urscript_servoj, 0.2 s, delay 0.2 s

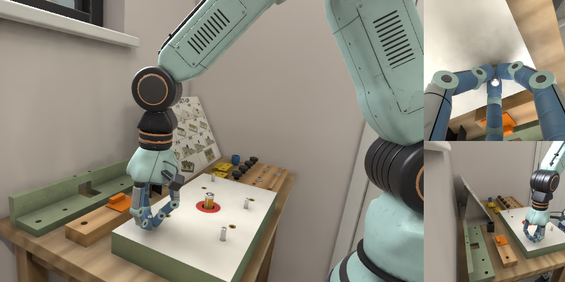R joints -13 14 115 -4 39 -9, 395 92 38, 1 0 -100, 91 41 1, 3, tips 0 -9 145, 9 5 146, -9 5 145. Torso joints 171. Base. Camera 167 481 312, 29 -93 -23, -94 -32 10
servoj([-0.2216, 0.2464, 2.0153, -0.0664, 0.6876, -0.1503])
rq_move(249)
set_thumb([0.000, -0.009, 0.145])
set_index([0.009, 0.005, 0.146])
set_middle([-0.009, 0.005, 0.145])
set_torso([0.171])
set_base([0.000, 0.000, 0.0000])

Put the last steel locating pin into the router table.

servoj([-0.2219, 0.2752, 2.0172, -0.0706, 0.6611, -0.1458])
rq_move(237)
set_thumb([0.001, 0.009, 0.135])
set_index([-0.014, -0.009, 0.129])
set_middle([0.013, -0.007, 0.130])
